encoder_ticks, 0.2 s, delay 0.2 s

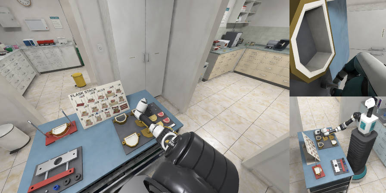R joints 16 30 62 -22 -48 9, 470 -621 894, -18 -69 -71, 97 -25 0, 0, tips 15 37 124, 16 57 125, 7 44 68, -10 40 60, -21 40 54. Torso joints 442. Base. Head -51 38. Camera 47 -72 1558, 50 -61 -62, -77 -63 0
2230,2387,2759,1797,1498,2149,0,15,37,124,16,57,125,7,44,68,-10,40,60,-21,40,54,442,0,0,2048,1472,2480

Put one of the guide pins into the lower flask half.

2225,2396,2795,1817,1469,2132,0,16,47,121,18,47,121,7,44,64,-10,41,57,-21,41,51,442,0,0,2048,1472,2480
